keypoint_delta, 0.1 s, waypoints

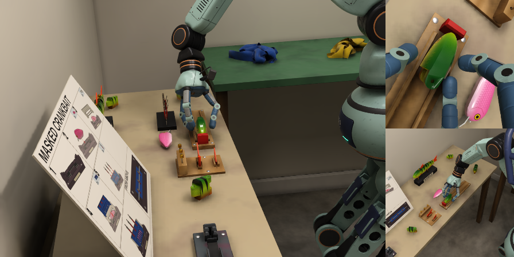R -24 511 1288, 3 80 -60, -99 -8 -15, 39, tips 0 -47 147, 17 10 147, -14 8 145. Base. Camera 1398, -2 38 93, 100 6 0

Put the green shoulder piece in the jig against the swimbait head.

R500490500504500501496500499t500500500i501500500m496502501
